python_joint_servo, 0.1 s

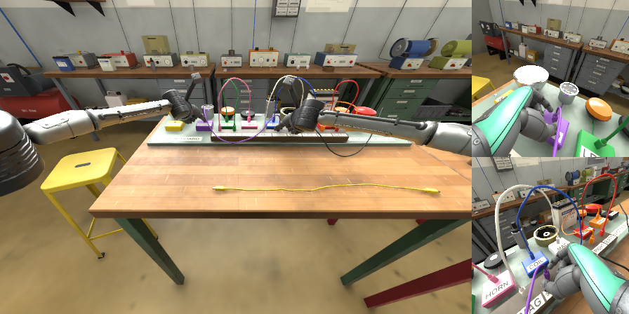R joints 109 43 -103 91 41 -58 136, 729 -170 927, 55 43 -71, 61 -79 0, 13, tips 15 28 124, 15 66 125, 6 44 72, -10 41 66, -22 39 60. L joints 108 27 -106 63 52 -42 120, 808 143 923, 50 -48 -72, -71 -71 -2, 13, tips 15 -27 124, 15 -66 125, 7 -44 74, -10 -40 66, -22 -39 59. Torso joints 171. Base. Head 0 27. Camera 189 0 1223, 77 0 -64, 0 -100 0
right.servo_j([1.906, 0.743, -1.792, 1.586, 0.712, -1.015, 2.370])
right.gripper.move(0.013)
right.move_thumb(0.015, 0.028, 0.124)
right.move_index(0.015, 0.066, 0.125)
right.move_middle(0.006, 0.044, 0.072)
right.move_ring(-0.010, 0.041, 0.066)
right.move_little(-0.022, 0.039, 0.060)
left.servo_j([1.890, 0.480, -1.844, 1.107, 0.911, -0.735, 2.094])
left.gripper.move(0.013)
left.move_thumb(0.015, -0.027, 0.124)
left.move_index(0.015, -0.066, 0.125)
left.move_middle(0.007, -0.044, 0.074)
left.move_ring(-0.010, -0.040, 0.066)
left.move_little(-0.022, -0.039, 0.059)
torso.move(0.171)
base.move(0.000, 0.000, 0.000)
head.move(0.001, 0.471)

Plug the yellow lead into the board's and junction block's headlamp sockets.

right.servo_j([1.933, 0.782, -1.785, 1.636, 0.731, -1.042, 2.347])
right.move_middle(0.006, 0.044, 0.074)
right.move_little(-0.021, 0.039, 0.060)
left.servo_j([1.930, 0.524, -1.858, 1.174, 0.924, -0.760, 2.092])
left.move_index(0.016, -0.067, 0.125)
left.move_middle(0.007, -0.043, 0.073)
left.move_little(-0.021, -0.039, 0.059)
torso.move(0.172)
